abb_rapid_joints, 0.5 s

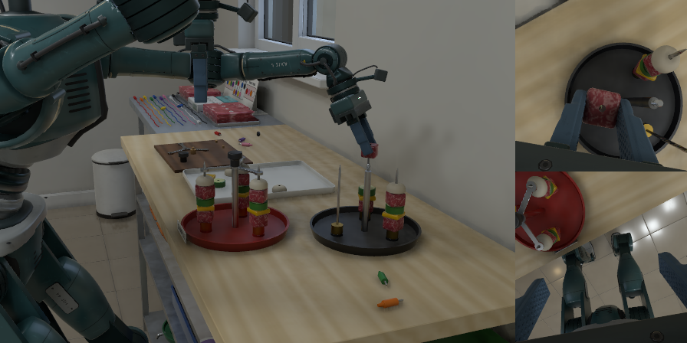R joints 116 29 -85 110 -62 98 -95, 346 -69 333, 0 0 -100, 0 -100 0, 110. L joints 82 15 -70 48 -108 70 0, 702 107 177, 41 -24 -88, -51 -86 0, 30. Torso joints 386. Base. Camera 369 -1086 499, 7 95 -30, 100 -7 0
T_ROB_R: MoveAbsJ [116.4,29.0,-84.5,110.3,-61.6,98.4,-95.3], vmax, fine, tool0;
T_ROB_R: g_MoveTo 110.0;
T_ROB_L: MoveAbsJ [82.0,15.3,-70.5,48.5,-107.5,69.6,0.3], vmax, fine, tool0;
T_ROB_L: g_MoveTo 30.2;
Set_torso [386.4];
Set_base [0.0,0.0,0.0];

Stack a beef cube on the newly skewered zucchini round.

T_ROB_L: MoveAbsJ [76.7,14.8,-71.9,47.0,-108.9,63.5,-0.7], vmax, fine, tool0;
T_ROB_L: g_MoveTo 27.1;
Set_base [0.1,-0.1,0.0];
